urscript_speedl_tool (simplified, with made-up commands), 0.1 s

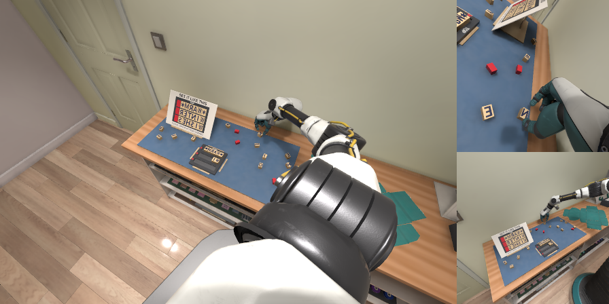R 171 670 656, 0 100 0, -73 0 69, 15, tips 15 26 124, 15 68 126, 6 43 74, -10 40 66, -21 39 59. Base. Head -47 52. Camera 726, 0 79 61, 100 0 0

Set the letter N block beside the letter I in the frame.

speedl(in_tool([-0.008, 0.006, 0.060, 0.00, 0.00, 0.00]), a=5)
rq_move(207)
set_thumb([0.000, 0.000, 0.000])
set_index([0.000, 0.000, 0.000])
set_middle([0.000, 0.000, 0.000])
set_ring([0.000, 0.000, 0.000])
set_little([0.000, 0.000, 0.000])
set_base([0.000, 0.000, 0.00])
set_head([0.00, 0.00])
